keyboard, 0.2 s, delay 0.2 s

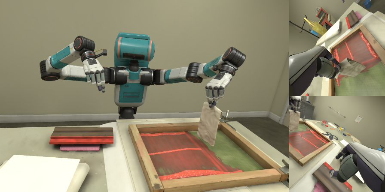R -156 297 874, 24 96 -11, 40 -21 -89, 21, tips 15 20 122, 15 75 123, 6 36 87, -9 31 78, -18 33 70. L 322 307 834, 12 98 -16, 83 0 56, 0, tips 16 -46 120, 18 -60 122, 7 -33 71, -8 -28 64, -17 -31 56. Camera 504, 3 34 94, 100 -10 0

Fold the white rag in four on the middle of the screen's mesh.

L> s1
